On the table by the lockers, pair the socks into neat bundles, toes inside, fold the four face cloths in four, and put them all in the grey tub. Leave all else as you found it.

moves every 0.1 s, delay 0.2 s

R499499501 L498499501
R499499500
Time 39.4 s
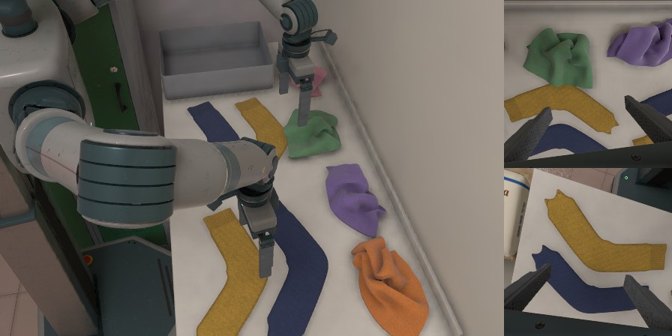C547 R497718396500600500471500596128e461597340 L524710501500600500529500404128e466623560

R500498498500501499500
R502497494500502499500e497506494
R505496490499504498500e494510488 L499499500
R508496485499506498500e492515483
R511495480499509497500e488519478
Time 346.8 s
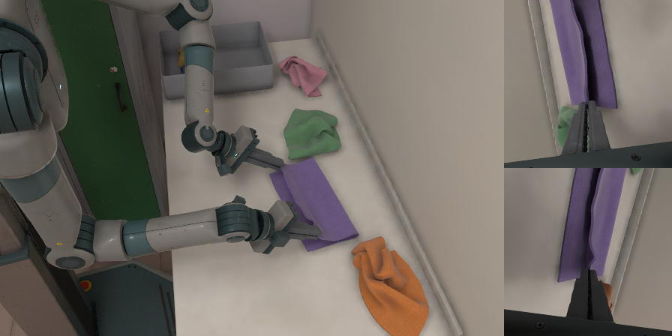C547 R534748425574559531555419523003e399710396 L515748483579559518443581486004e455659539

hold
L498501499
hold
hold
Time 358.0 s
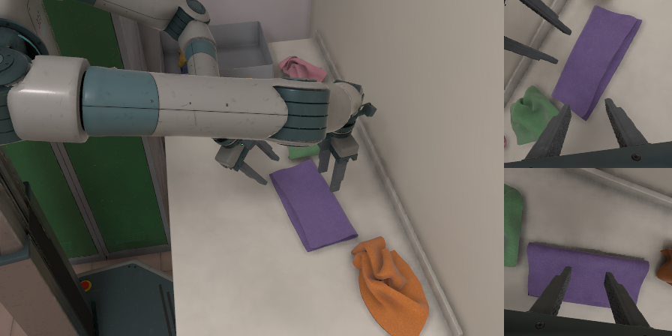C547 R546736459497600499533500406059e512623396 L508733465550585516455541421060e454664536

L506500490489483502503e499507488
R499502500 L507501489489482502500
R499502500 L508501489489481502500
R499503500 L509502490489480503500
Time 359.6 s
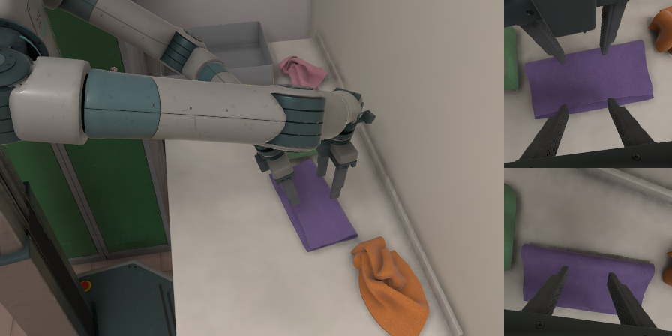C547 R546742459496600499533500406070e511628398 L521740453527596509529501404069e452674515

R499525500e491521514 L508527501
R498527500 L506528501
R499522500 L504523501
R498514500 L502514501
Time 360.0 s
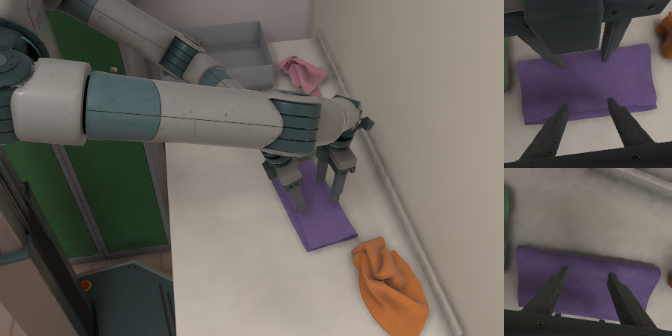C547 R546748459496600499533500406070e510633400 L525747452526596508533499406069e452675511

hold
R498501500500500499500
L499500500
hold
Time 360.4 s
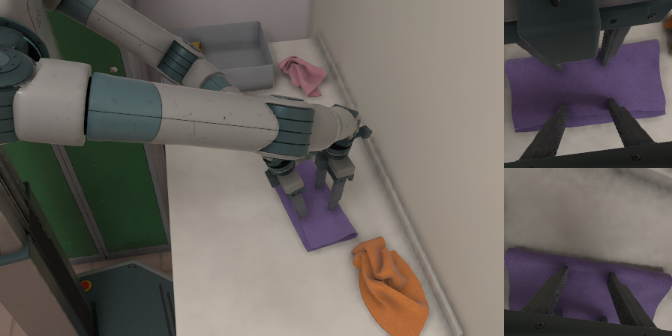C547 R545754459496600499533500406069e508637403 L526753452526596508533499406069e451677509

hold
R499501499
L499500501
R499501499 L499501501
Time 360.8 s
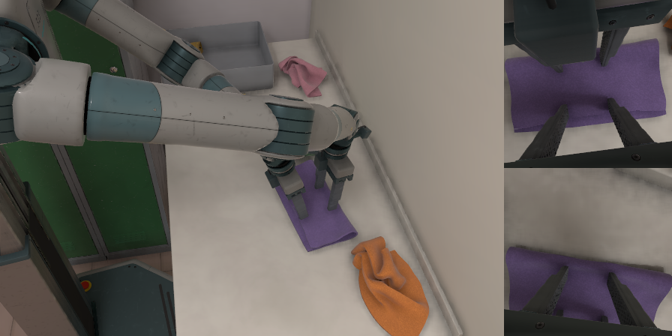C547 R545754459497600499533500406069e508637403 L526754452527596508533499406069e451677508

R499501499
R499502499500500500492 L499501500500500500491
hold
R498501500500500500497 L500501500
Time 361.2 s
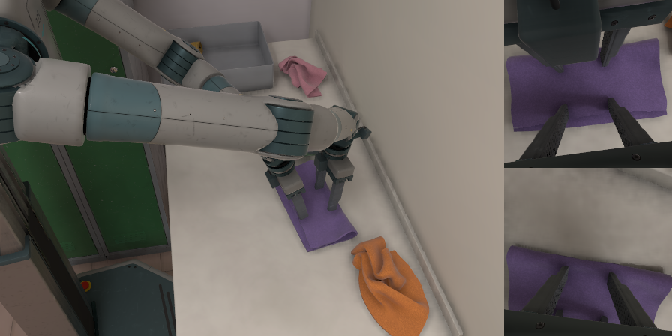C547 R546755459497600499533500406061e508638403 L526754453527596508533499406060e451677508

R498501500
R498502500 L500501501
hold
R498502500500500500493 L499501501500500500490
L499502501
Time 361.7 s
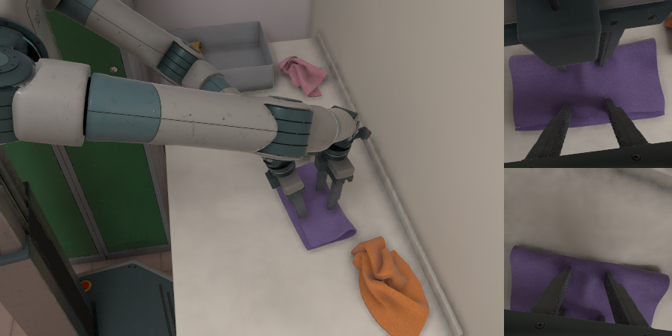C547 R546755459497600499533500406059e508638403 L526754452526596508533499406060e451677508

R498502500500500500497
hold
R498502500500500500493 L500501500500500500490
L500502500
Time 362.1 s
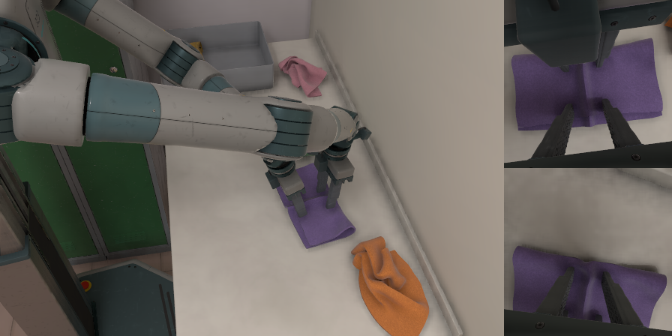C547 R546755459497600499533500406049e507638403 L526754453526596508533499406050e451677508

hold
hold
hold
hold
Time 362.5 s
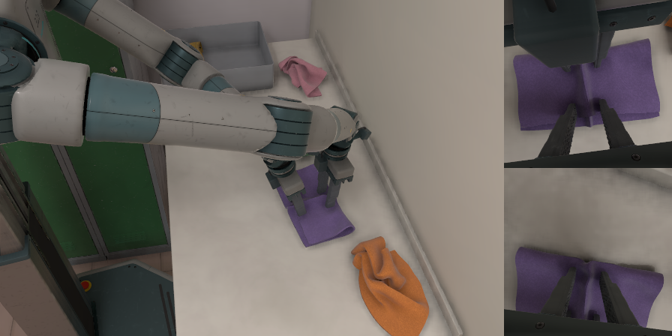C547 R546755459497600499533500405042e507638403 L527754452526596508533499406040e451677508

hold
hold
hold
hold
hold
hold
L499502501
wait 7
R498503499
hold
R498502499
hold
hold
L500503501
L500502501
hold
hold
R498503500
hold
hold
R498502499
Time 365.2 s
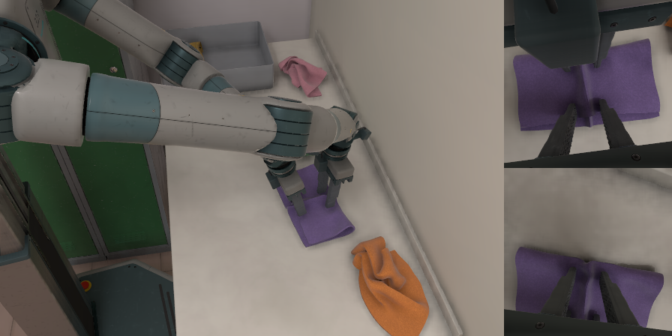C547 R546755459497600499533500405042e507638403 L527754452526596508533499406040e451677508

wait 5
R498503500
hold
R498502500
hold
hold
hold
hold
R498503499
hold
R498502499
hold
hold
R498503500500500500490 L499502501500500499492
hold
R498502500
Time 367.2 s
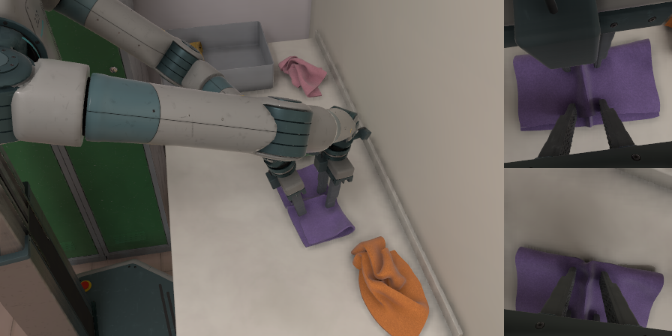C547 R546755459497600499533500405042e507638403 L527754452526596508533499406040e451677508

hold
L499503501
hold
L499503501500500500497
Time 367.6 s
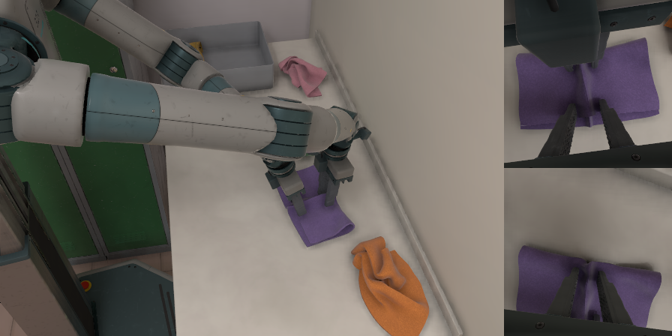C547 R546755459497600499533500405033e507638403 L527754452527596508533499406040e450677508

hold
R498502499500500500490 L499502501500500501493
hold
L499503501499500500497
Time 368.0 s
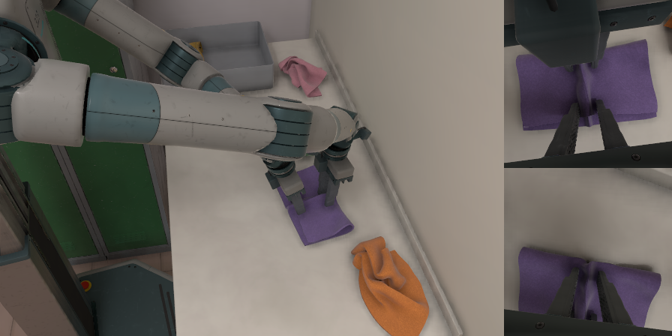C547 R546755459497600499533500405033e508638403 L527754453527596508533499406023e451677508

hold
R498503500499500501490 L499503501500500500492
hold
R498503500
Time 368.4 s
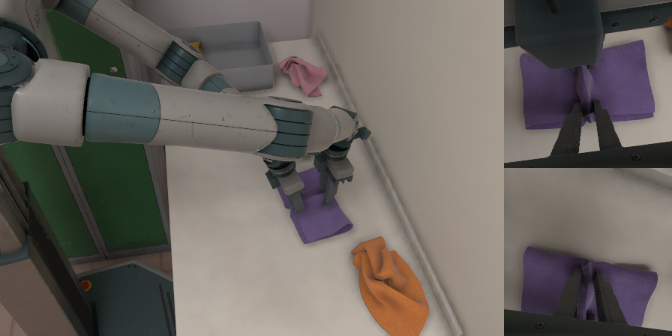C547 R546755459497600499533500405016e508638402 L527754453527596508533498406014e450677508

R499502500500500500500
R499502500500500500492 L499502500500500500493
R498502500500500500492 L499502500500500500493
R498503501501500500494 L498503500499500500495
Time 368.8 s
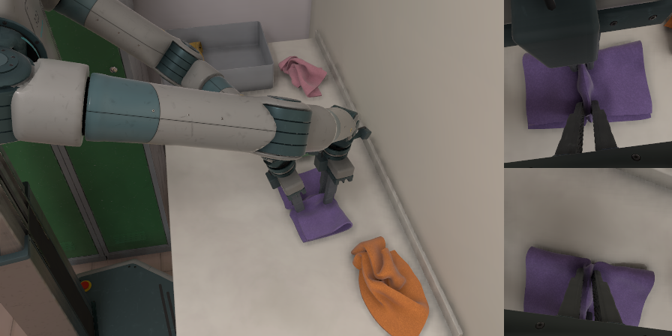C547 R546755459497600499533500405016e507638403 L527755453527596508533499405014e451677508

R498502501501500500494 L498503500499500500495
R499502501500500500495
R499502501500500500495 L498503500500500501500
R499502501500500500495
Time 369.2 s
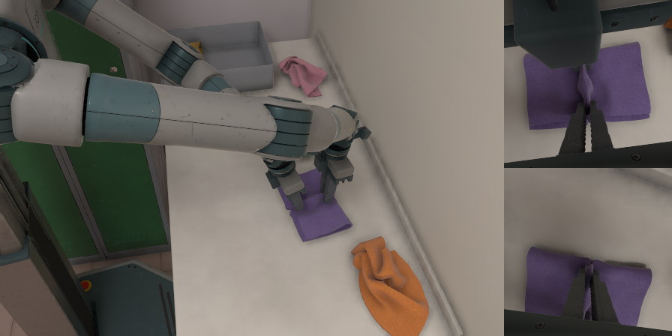C547 R545754459497600499533500405011e508638403 L527754453527596508533499406008e450677508

hold
hold
L498504500
hold
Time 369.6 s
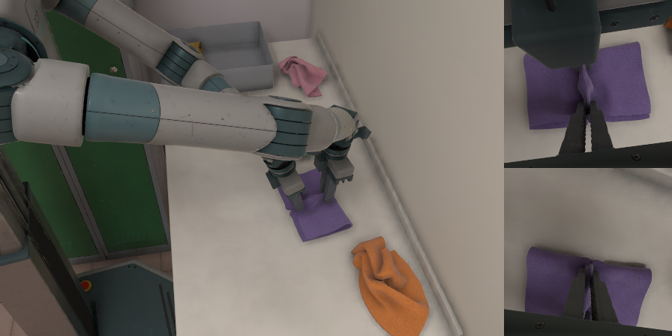C547 R545754459497600499533500406010e508638403 L527754453527596508533499406008e451677508

L498503500
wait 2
R499494501 L498495500
R499484501 L498485500
R499470501 L498471500500500501500
R499457501501501500500 L498458501501501501500
R498447500502504501500e512463483 L498448503502504501500
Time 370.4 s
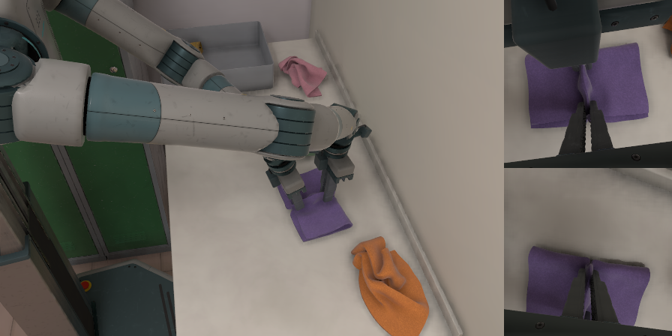C547 R546752459497600499533500406010e508637402 L527752453527596508533499406008e451677508

R498443498503509501500 L497444506503509501500
R499444497504515502500 L497445508504515502500e517475520
R500449496505520502500 L497449510506519502500e518472521
R500459496506522503500 L498459511507521502500
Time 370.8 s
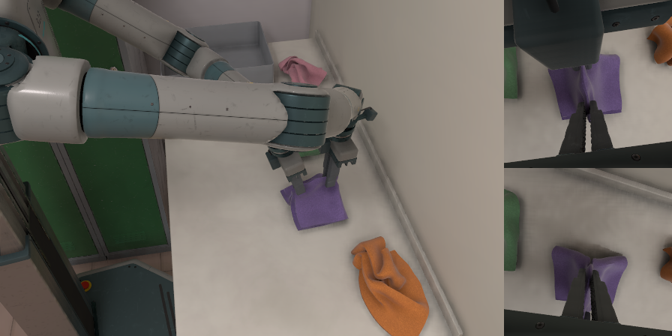C547 R546736459497600502527502404010e512625395 L527736454527596508527501404008e454673513

R500469496506521502500 L498469511507522502500
R500476496507521501500 L499477510507521501500
R500480496508521500500 L500481511508521500500
R500482496509521500500e501490475 L501483511509521499500
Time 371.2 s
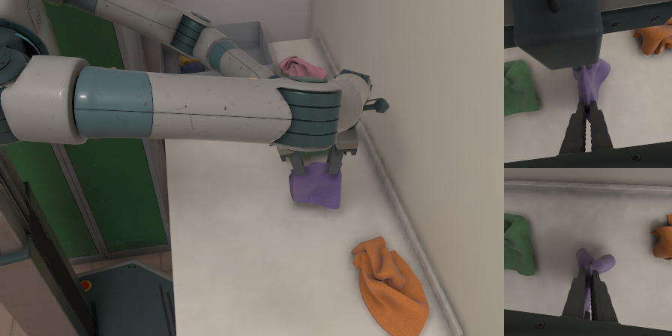C547 R546723457496600509504509401010e514615386 L526723457527596509504508400008e459664519

R500484496510521499500 L502485511509521499500
R501486496510521498500 L503486511510520498500
R501488496510521498500 L504488511510520498500
R501489497510521497500 L505489511510521497500
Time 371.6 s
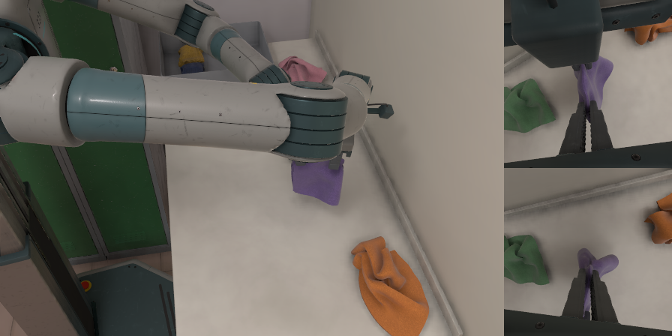C547 R547717456501598519481519404010e514610376 L527717460531594512481518403008e461659524

R500490497510521497500 L505490511510521496500
R499492498510520497500e498493483 L505492511510521496500
R499493498510520497500e498496485 L505494511509520496500
R499495500509520496500e498500487 L506495510509520496500e501492509
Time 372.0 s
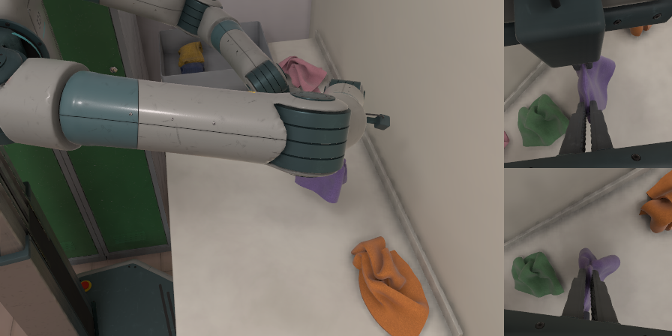C547 R548714454511595530458532415010e513607365 L530714464539591514458531415008e463653529

R499497500508520496500 L507497510508520495500e501487515
R499498501508520495500 L507498509508520495500
R499498501508520494500 L507499509507520494500
R499499501508521493500 L507499509507520494500
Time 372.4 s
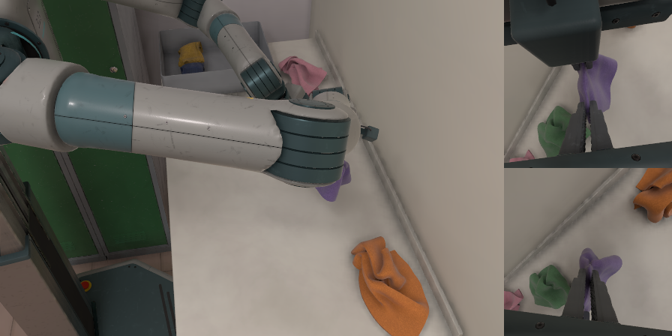C547 R548713454522591534444540428010e512606362 L532713467546588514444540428008e463651532

R499499501507521493500 L508499509506520493500
R499498501507521492500 L509498509506520492500
R500498501507520492500 L510499509506520492500
R500498501506520491500 L510499509506520491500
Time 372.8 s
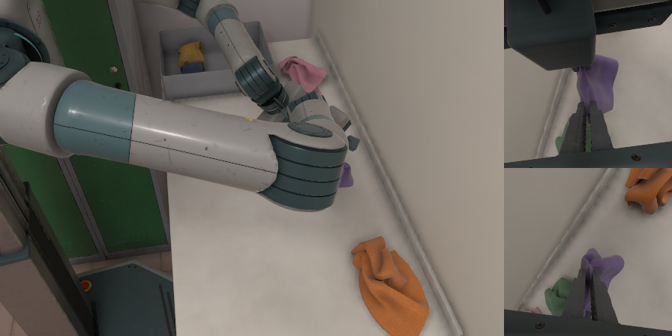C547 R548713454536587534433550445010e511613357 L535713469554583509433550445008e462647539

R500498501506520490500 L510499508505520491500
R500498501505519490500 L510499508504518491500
R499498501505517491500 L509499507504516491500
R499498501504514493500 L507499506503513493500
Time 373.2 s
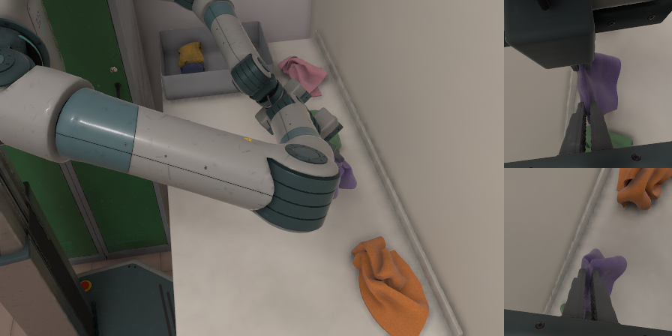C547 R548713454553579529428561466010e509624357 L540713472564577499428560466008e459645547

R499499500503510495500 L505499504503510495500
R499498500502506496500 L503499502502507497500
R499499500
hold
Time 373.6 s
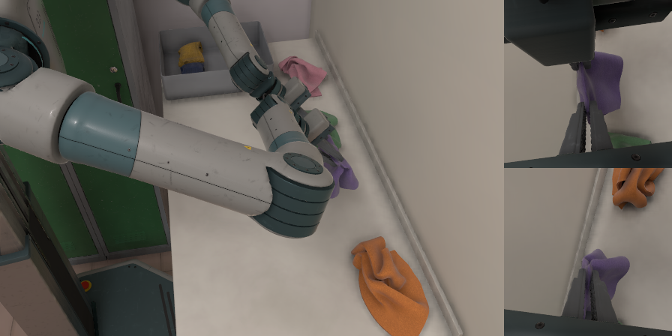C547 R548713454561575524428566477010e509629359 L542713473568573493428565476008e457645551

hold
hold
hold
hold
hold
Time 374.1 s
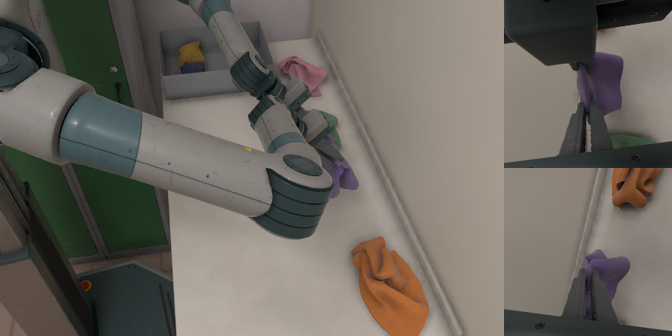C547 R548713454563574524429567478010e508630360 L542713473569572492428566478008e457644552

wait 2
R501507501501501497500e499507504 L500506501501500496500
R502517501502501493500e497516507 L502515501503500492500
R499529500503501489500e492531507 L500527501504500488500
R494535498504501486500e487542504 L494534499505500486500
R482537494504501486500e482548499 L482537495505500486500
R471535491504500487500e480547497 L471535491504500487500
